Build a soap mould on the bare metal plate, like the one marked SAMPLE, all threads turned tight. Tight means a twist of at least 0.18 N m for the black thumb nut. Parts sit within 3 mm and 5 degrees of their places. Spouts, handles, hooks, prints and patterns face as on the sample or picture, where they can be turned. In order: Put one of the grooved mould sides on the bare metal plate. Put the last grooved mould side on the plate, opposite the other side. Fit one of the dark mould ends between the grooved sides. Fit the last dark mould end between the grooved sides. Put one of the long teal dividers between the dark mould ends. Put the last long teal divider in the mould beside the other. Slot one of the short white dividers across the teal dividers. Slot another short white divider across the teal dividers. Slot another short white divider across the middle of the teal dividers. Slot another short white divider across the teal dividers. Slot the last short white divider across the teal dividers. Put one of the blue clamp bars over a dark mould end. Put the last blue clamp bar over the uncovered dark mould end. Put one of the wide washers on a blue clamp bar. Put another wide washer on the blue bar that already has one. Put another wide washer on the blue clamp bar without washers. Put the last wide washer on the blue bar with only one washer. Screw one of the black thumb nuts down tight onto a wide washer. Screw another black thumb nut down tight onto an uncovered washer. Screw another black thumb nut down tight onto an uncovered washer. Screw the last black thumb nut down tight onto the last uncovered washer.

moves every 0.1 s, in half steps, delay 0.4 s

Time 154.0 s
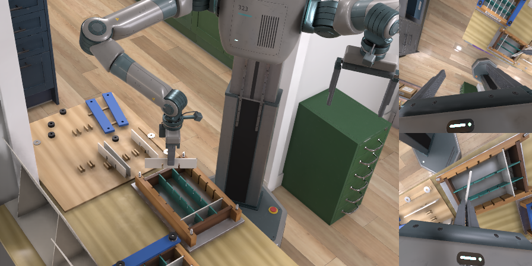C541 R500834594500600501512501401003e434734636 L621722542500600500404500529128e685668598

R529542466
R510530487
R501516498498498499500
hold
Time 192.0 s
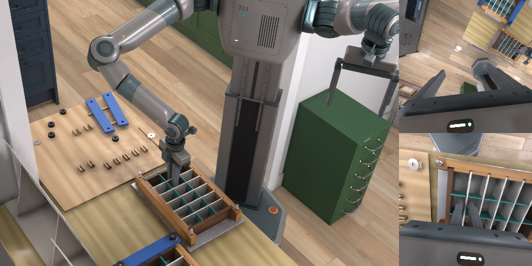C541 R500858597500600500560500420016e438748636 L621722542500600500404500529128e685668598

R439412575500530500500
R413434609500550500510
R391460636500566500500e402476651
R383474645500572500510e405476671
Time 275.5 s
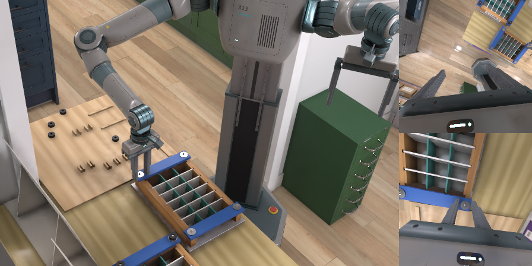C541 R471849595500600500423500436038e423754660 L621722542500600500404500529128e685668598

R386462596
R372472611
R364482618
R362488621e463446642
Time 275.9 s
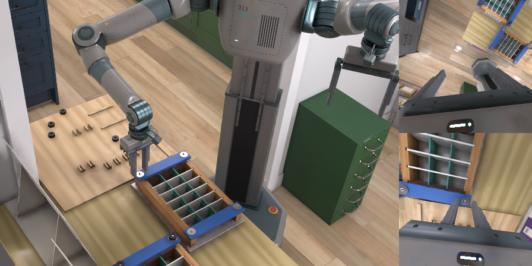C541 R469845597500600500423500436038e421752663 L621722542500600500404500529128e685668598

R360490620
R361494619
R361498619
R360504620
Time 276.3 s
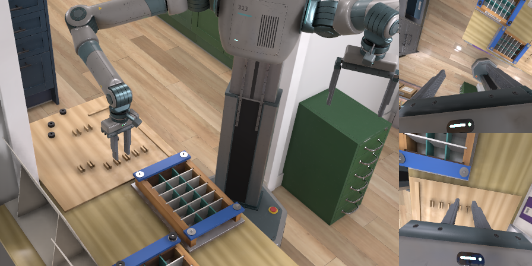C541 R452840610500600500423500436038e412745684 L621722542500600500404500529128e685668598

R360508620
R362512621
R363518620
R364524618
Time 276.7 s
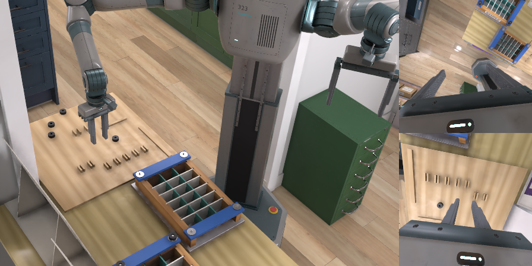C541 R427839631500600500423500436038e408736707 L621722542500600500404500529128e685668598

R362530617
R366538615
R373548610
R391558594
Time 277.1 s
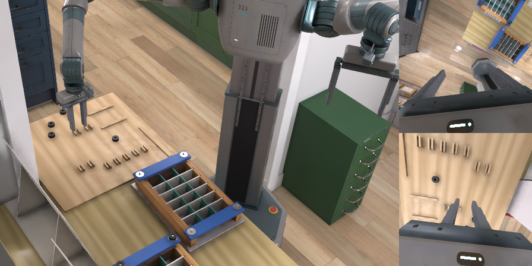C541 R408841648501600500423500436038e409730724 L621722542500600500404500529128e685668598

R423562567
R458554538
R483536518
hold
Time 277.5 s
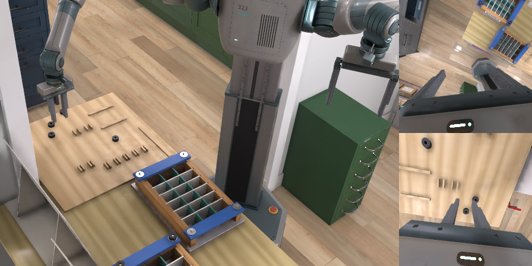C541 R384847668501600500423501436038e410728730 L621722542500600500404500529128e684668598

hold
hold
hold
hold
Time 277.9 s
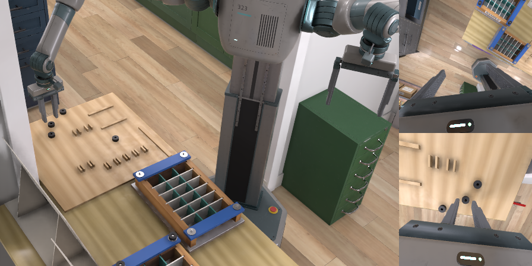C541 R373857677501600500423500436038e410731728 L620722542500600500404500529128e684668598

hold
hold
R503496499500502500500
hold
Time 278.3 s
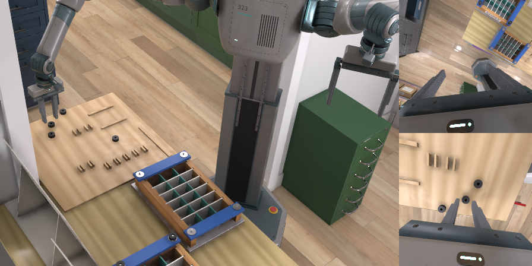C541 R373857677500600500423500436038e409731727 L621722542500600500404500529128e685668598

hold
R503496499500500500500
hold
hold
R503506502
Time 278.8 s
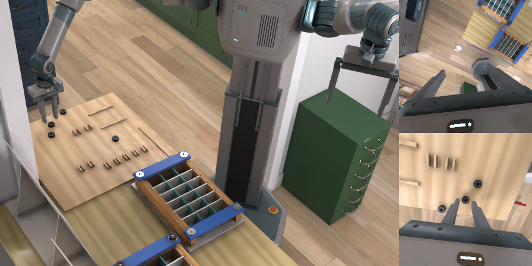C541 R373857677500600500423500436038e409731727 L621722542500600500404500529128e684668598

R503516502
R503526502
R502530501
R503530502
R503524502
hold
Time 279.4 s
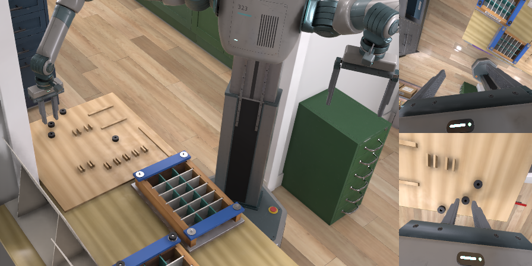C541 R373859677500600500423500436038e409732727 L621722542500600500404500529128e684668598

R502506501
hold
hold
hold
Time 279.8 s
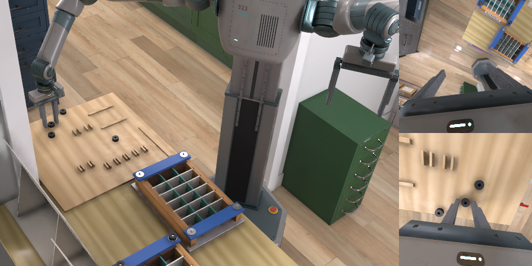C541 R373864676501600500423500436038e409735724 L621722542500600500404500529128e684668598

R503498502500500500462
hold
hold
hold
hold
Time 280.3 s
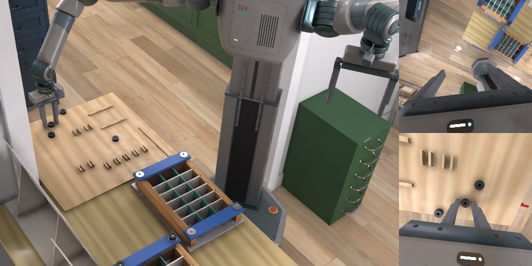C541 R373864676500600500423500436038e409735724 L621722542500600500404500529128e684668598

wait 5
R502480504
R503456502
R510418494500492500500
R524388479500482500500
R551380451500472500500
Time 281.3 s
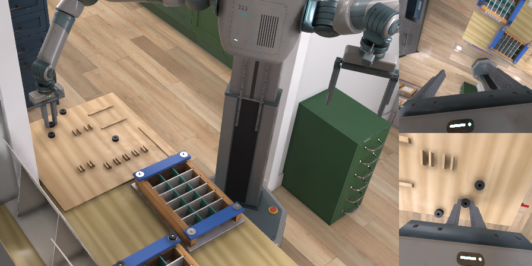C541 R374864677501600500423500436024e409735724 L621722542500600500404500529128e684668598

R580392424500464500500
R605424396500460500500
R620452382500456500500
R627474374500456500500
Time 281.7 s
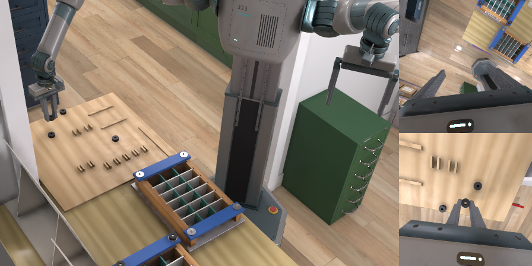C541 R375852675500600500426500432024e410730729 L620722542500600500404500529128e684668598

R631482372500456500500e487532419
R632486370498456499500
R633484371498456499500
R634484369498456499500
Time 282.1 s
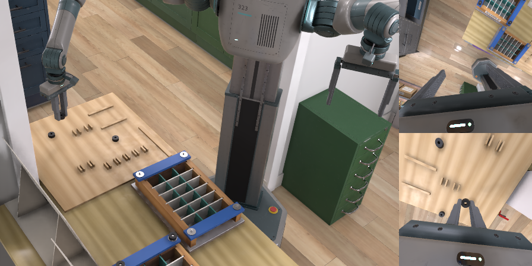C541 R391840659500600500443500418024e410727730 L621722542500600500404500529128e684668598

R633488371500456500500
R633490371500456500500
R633492371500456500500e516538355
R633492371498456499500e525532346
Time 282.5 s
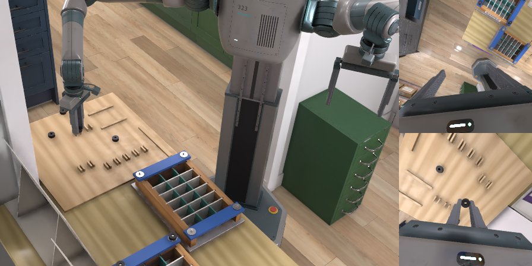C541 R411839638500600500464500407024e408732717 L621722542500600500404500529128e684668598

R633492371498456499500
R633494371498456499500
R632496370498456499500
R633498371500456500500
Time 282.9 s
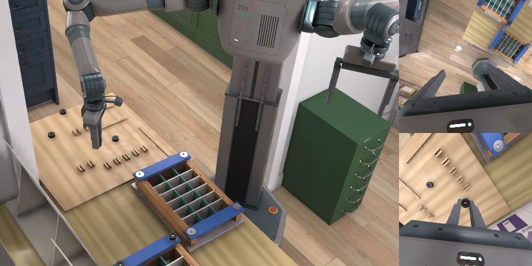C541 R432837618500600500488500401024e409739697 L621722542500600500404500529128e684668598

R632498373500456500500
R632500373499456502500e588520345
R631502372497458501500
R631504372497458501500
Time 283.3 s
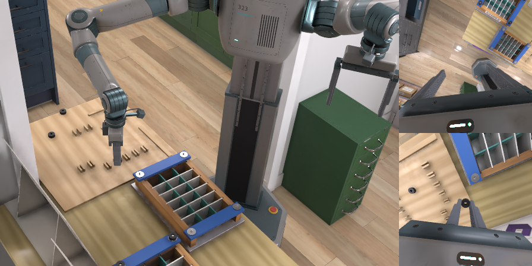C541 R450837599501600500509500400024e415744673 L621722542500600500404500529128e685668598

R631504372498458499500
R631504372498456499500
R631504372498456499500
R632504373497456501500e658510381
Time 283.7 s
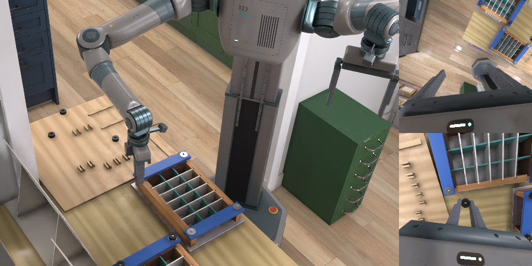C541 R471837579500600501533501406024e428748648 L621722542500600500404500529128e685668598

R630506374497456501500e667504393
R619510384496460500500
R604516398495466497500
R574522427496478500500
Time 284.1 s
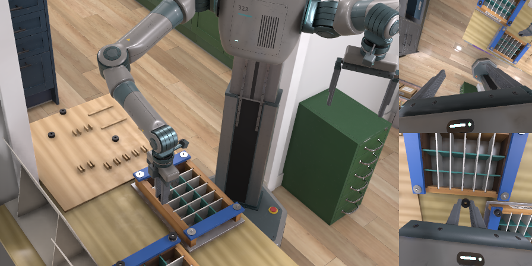C541 R494839555501600501557501418024e447751627 L621722542500600500404500529128e685668598

R544524456497488501500
R518520480
hold
hold
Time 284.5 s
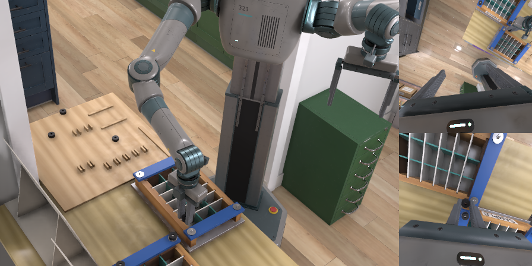C541 R511840538501600501572500430024e473752612 L622722542500600500404500529128e685668598

hold
hold
hold
hold
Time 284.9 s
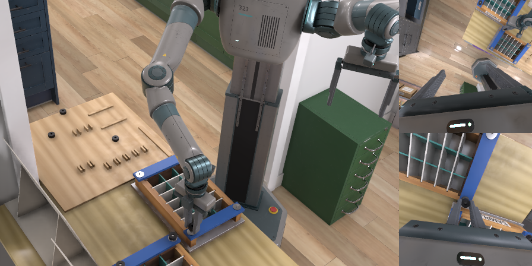C541 R517844532500600500575500434024e484754608 L621722542500600500404500529128e685668598

hold
R494496506
hold
hold
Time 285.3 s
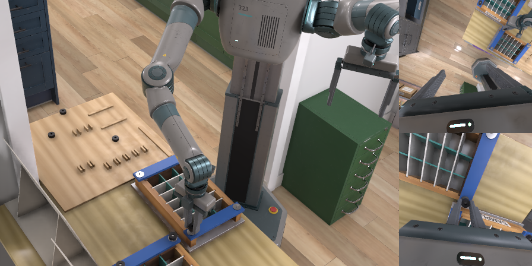C541 R517844532500600500575500434024e484754608 L621722542500600500404500529128e685668598

R498498503
hold
hold
R501500503
R501500503498498499500
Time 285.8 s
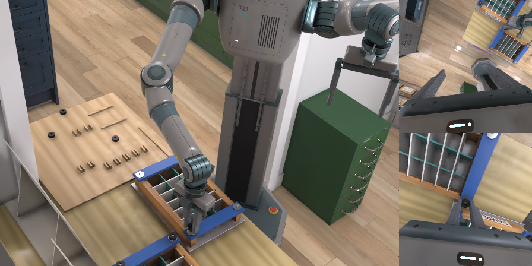C541 R517844532500600500575500434024e483754608 L621722542500600500404500529128e685668598

R499504502
R498504503500500500500
R497508505502500501500
R500508504
R500510504
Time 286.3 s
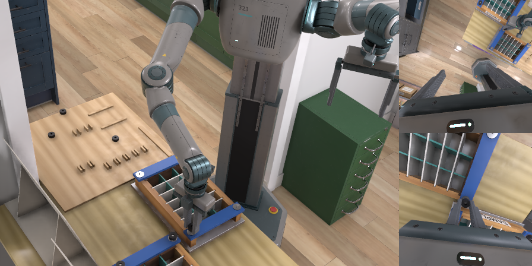C541 R517844532500600500575500434024e484754608 L621722542500600500404500529128e685668598

R498510503
hold
hold
hold
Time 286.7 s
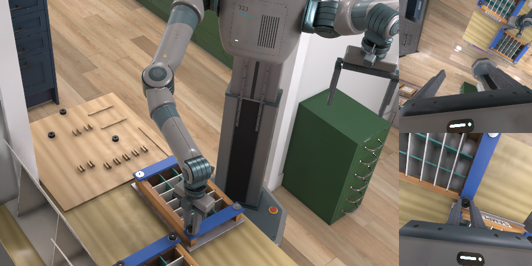C541 R517845532500600500576500435024e485755608 L621722542500600500404500529128e685668598

hold
hold
R498498503500546500507
R499498506500594500500e504502500
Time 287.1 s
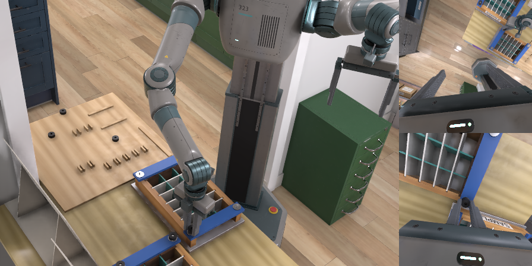C541 R517847533500600501576500435024e486755608 L621722542500600500404500529128e685668598

R498496508500632500500
R498496508500646500500
R498496508500650500500
R500496509500652500500e505510499
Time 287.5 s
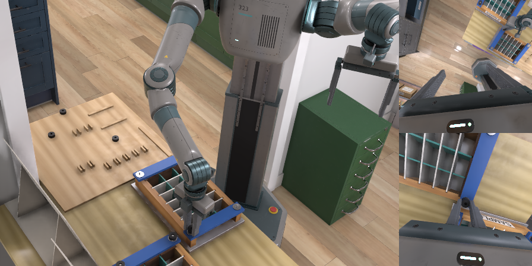C541 R517847533500600501569500427025e485756608 L621722542500600500404500529128e685668598

R501496507500652500500e507506499
R501496507500652500500
R503496506500652500500
R503496506500652500500
